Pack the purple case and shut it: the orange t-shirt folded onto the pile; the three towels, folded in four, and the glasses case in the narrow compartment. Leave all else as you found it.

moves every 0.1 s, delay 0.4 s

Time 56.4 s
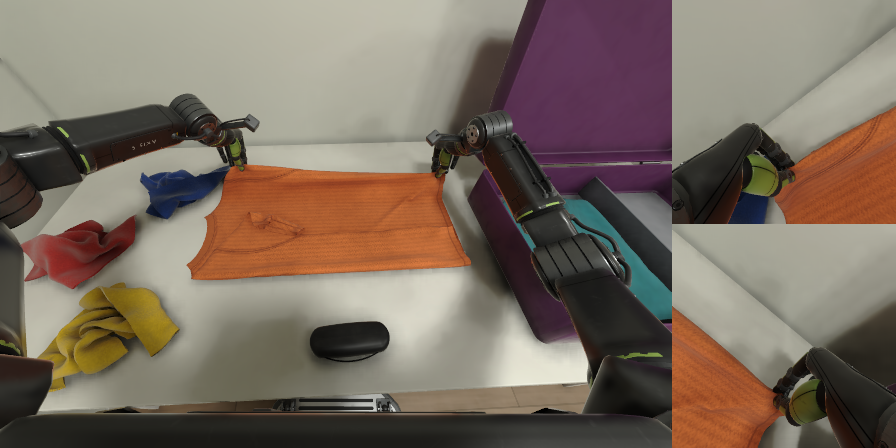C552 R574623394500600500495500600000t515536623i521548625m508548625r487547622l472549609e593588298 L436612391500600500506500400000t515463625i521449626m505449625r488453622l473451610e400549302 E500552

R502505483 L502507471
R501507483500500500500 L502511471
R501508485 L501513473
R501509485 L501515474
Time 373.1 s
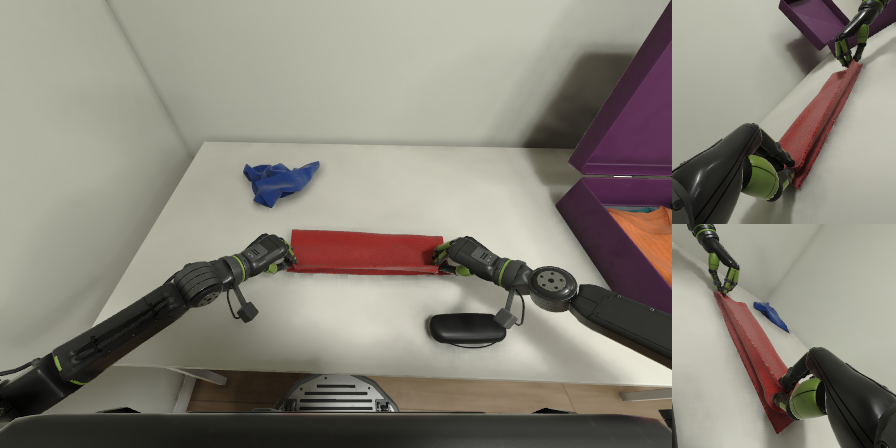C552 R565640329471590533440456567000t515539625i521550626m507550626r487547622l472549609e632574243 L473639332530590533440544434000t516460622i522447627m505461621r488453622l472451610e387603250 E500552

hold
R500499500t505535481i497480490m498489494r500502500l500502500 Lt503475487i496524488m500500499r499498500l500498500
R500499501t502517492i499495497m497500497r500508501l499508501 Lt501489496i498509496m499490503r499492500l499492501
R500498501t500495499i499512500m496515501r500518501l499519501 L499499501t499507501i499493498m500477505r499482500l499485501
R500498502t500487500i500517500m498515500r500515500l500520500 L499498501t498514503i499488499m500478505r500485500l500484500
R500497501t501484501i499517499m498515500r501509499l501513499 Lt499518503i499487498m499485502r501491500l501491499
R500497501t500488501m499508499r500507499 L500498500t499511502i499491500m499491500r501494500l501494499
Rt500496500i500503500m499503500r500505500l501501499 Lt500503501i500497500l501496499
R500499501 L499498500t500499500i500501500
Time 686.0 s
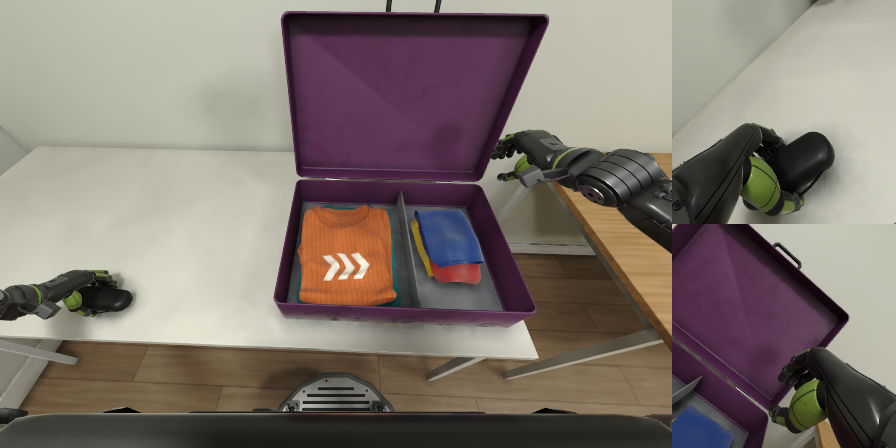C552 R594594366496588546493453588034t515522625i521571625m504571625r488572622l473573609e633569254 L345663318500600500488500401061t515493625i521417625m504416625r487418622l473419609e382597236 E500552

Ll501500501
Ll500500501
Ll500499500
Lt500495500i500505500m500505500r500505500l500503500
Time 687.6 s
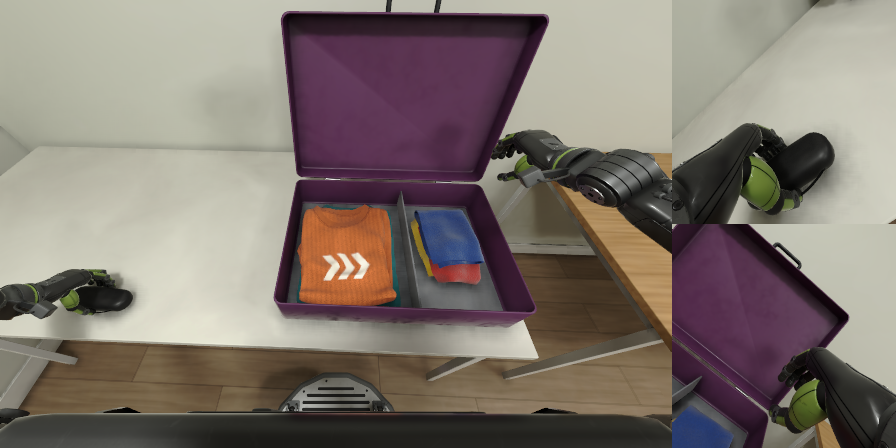C552 R594594366496588546493453588034t515522625i521571625m504571625r488572622l473573609e632569254 L344661318500600500488500401056t516488624i521417625m504417625r487417622l472420609e381596235 E500552

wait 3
L501496499
L501494499
L501492500
L501490500
L501488499
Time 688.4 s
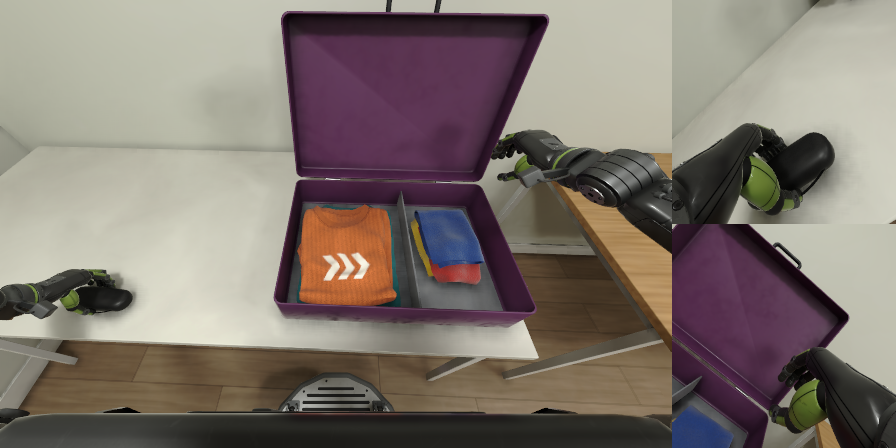C552 R594594366496588546493453588034t515522625i521571625m504571625r488572622l473573609e633569254 L344661318500600500488500401056t516489624i521418625m504417625r488418622l473421609e381596235 E500552

L501488499
L501489499
L501489499
L501491499
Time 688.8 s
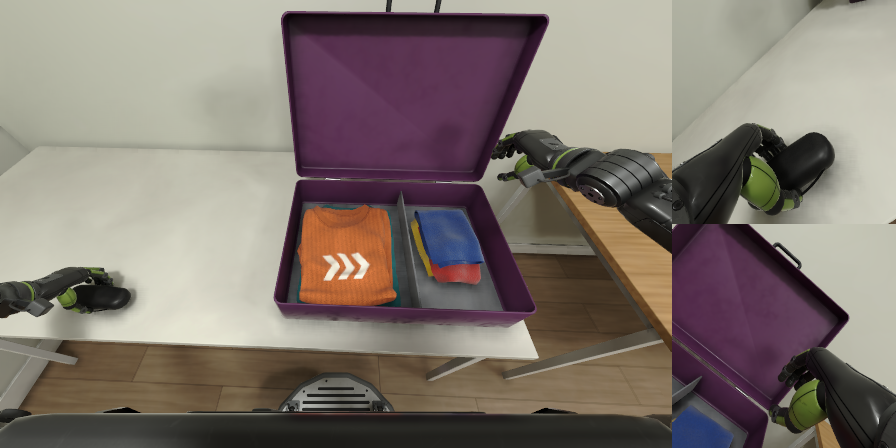C552 R594594366496588546493453588034t515522625i521571625m504571625r488572622l473573609e633569254 L345658318500600500488500401056t516489624i521418625m504417625r488418622l473421609e381595234 E500552

L500494499
hold
hold
L501498499
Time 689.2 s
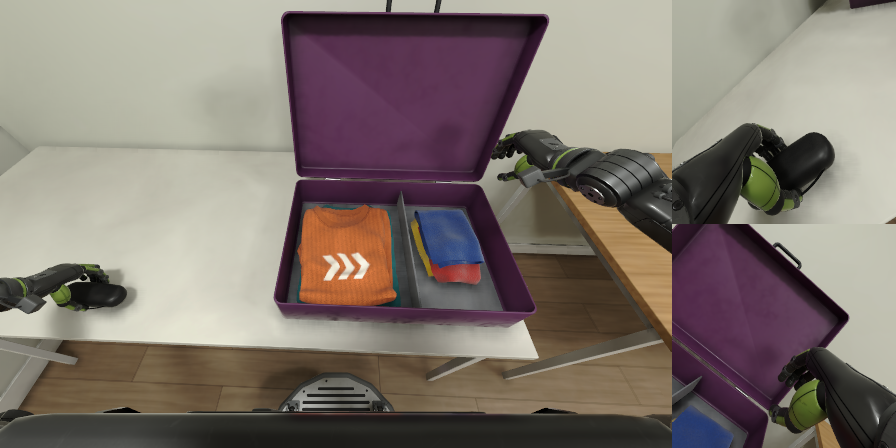C552 R594594366496588546493453588034t515522625i521571625m504571625r488572622l473573609e633569254 L345654318500600500488500401056t516489624i521418625m504417625r488418622l473421609e380593233 E500552

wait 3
L502490500
L504481500
L506471500
L510467500500499500500t499486499
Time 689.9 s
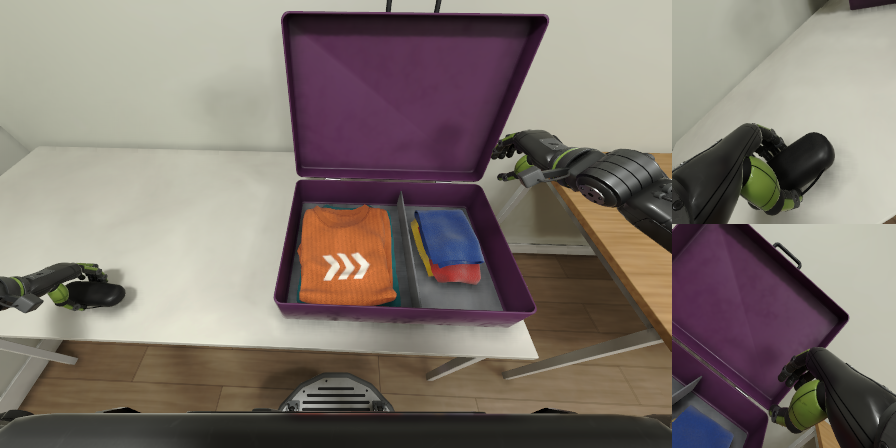C552 R594594366496588546493453588034t515522625i521571625m504571625r488572622l473573609e633569254 L345653318500600500488500401056t516489624i521418625m504417625r488418622l473421609e379593232 E500552

L514468502e494486489
L518472502500498500500
L522477503
L527481503500499500500
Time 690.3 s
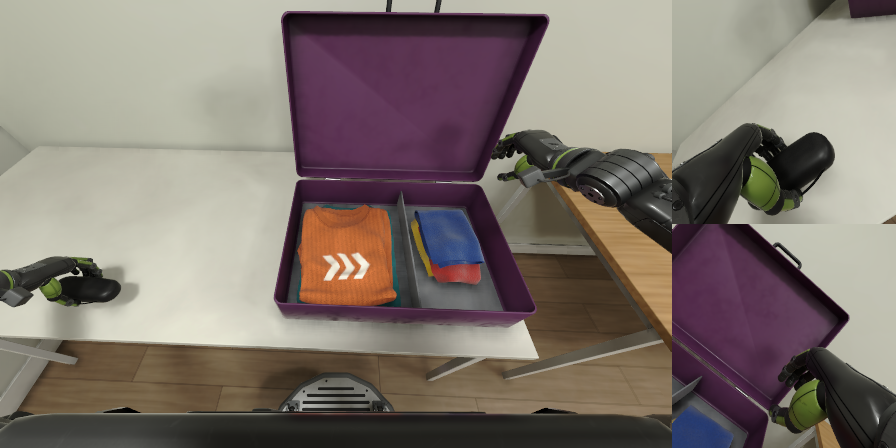C552 R594594366496588546493453588034t515522625i521571625m504571625r488572622l473573609e633569254 L347645318500600500488500401056t516489624i521418625m504417625r488418622l473421609e378590230 E500552

L532484504500499500500
L537485504500498500500
L540486505
L543488505500499500500
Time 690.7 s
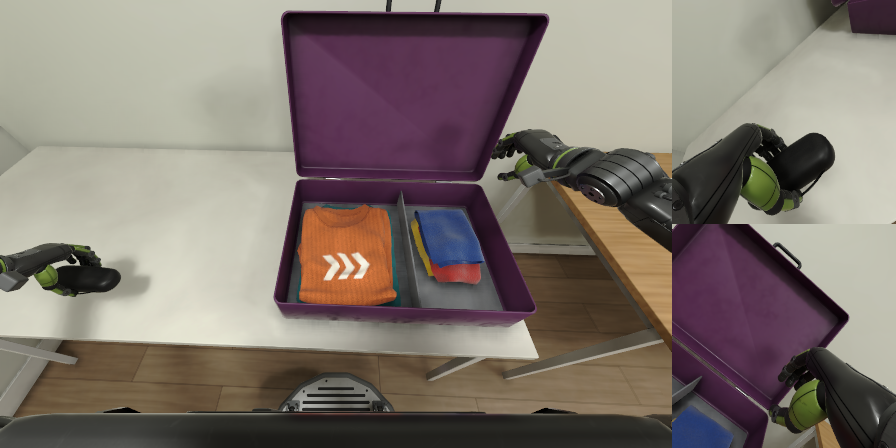C552 R594594366496588546493453588034t515522625i521571625m504571625r488572622l473573609e633569254 L355634320500600500490500400056t515489624i521418625m504418625r488418622l473421609e376585226 E500552

L544490505500499500500
L544492505500498499500
L541494505
L540495505500499500500
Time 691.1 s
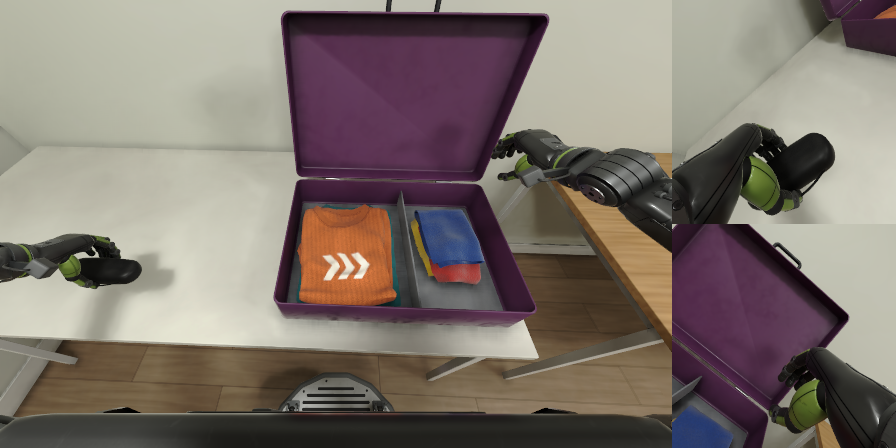C552 R594594366496588546493453588034t515522625i521571625m504571625r488572622l473573609e632569254 L371628322499600500493500400056t515489624i521418625m504418625r488418622l473421609e376585223 E500552

L540496505e496495513
L539497506501499500500e496495515
L538497506
L539497505
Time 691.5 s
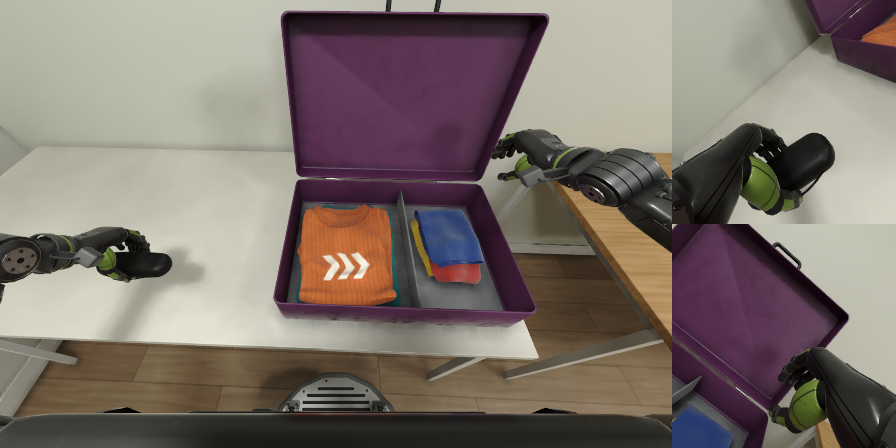C552 R594594366496588546493453588034t515522625i521571625m504571625r488572622l473573609e632569254 L390626324500600500495500400056t515489624i521418625m504418625r488418622l473421609e376585225 E500552

L539497505
L539498505500499500500
L539498506
L540498506
